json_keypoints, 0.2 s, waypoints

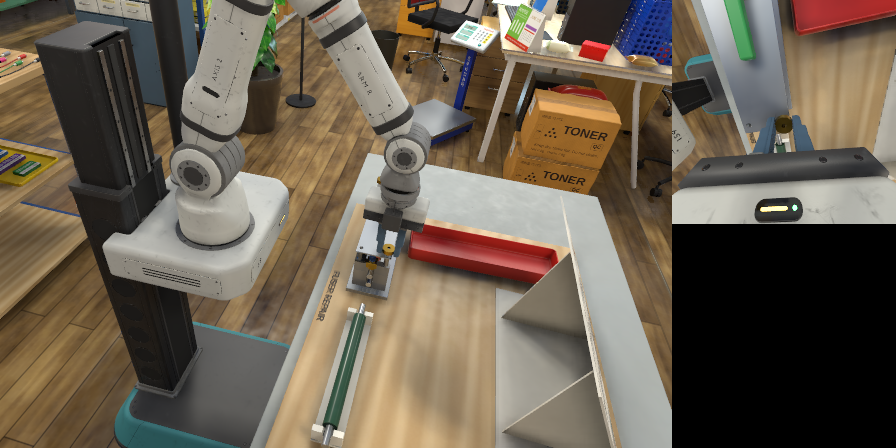R 433 -11 140, 1 1 -100, 100 -9 1, 23. Base. Camera 439 -695 733, -13 77 -63, 97 23 7
{"arm": {"points": [432.2, -11.8, 260.0, 411.8, -9.4, 139.8, 454.7, -13.1, 140.2]}, "base": [0.0, 0.0, 0.000]}

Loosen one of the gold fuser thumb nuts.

{"arm": {"points": [431.2, -10.3, 260.6, 417.3, -17.4, 140.5, 447.5, -3.7, 140.7]}}
